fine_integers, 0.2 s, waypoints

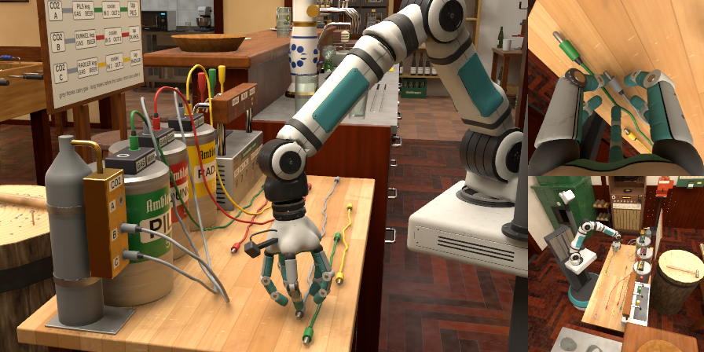R 255 479 35, -17 -1 -99, 40 -91 -6, 49, tips 0 -32 147, 31 -10 147, 19 27 147, -19 26 147, -31 -10 147. Base. Camera -281 1355 547, 56 -79 -27, -82 -58 0
25494,47870,3534,-30348,-6467,2643,4916,0,-3225,14659,3104,-971,14657,1947,2678,14675,-1882,2635,14670,-3081,-971,14671,0,0,0

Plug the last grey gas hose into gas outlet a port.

25524,47838,2348,-30352,-6458,2750,4929,0,-3183,14659,3116,-966,14653,1959,2723,14689,-1843,2589,14666,-3043,-969,14666,2,-4,-1
